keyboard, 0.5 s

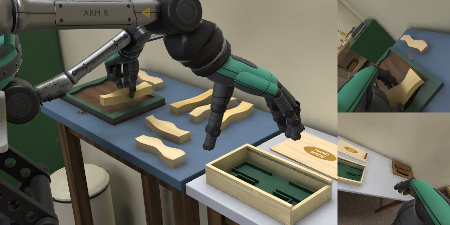R 85 370 718, 0 100 0, 96 0 28, 96, tips 15 -12 123, 21 106 124, 4 106 125, -13 107 122, -28 104 102. L -159 574 1428, -8 100 -3, 44 1 -90, 35, tips 15 -21 124, 24 -70 125, 6 -71 125, -10 -43 56, -22 -41 51. Base. Camera 638, -3 41 91, 100 8 0

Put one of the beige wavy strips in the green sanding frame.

L> a1 f1 w1 q1 x15
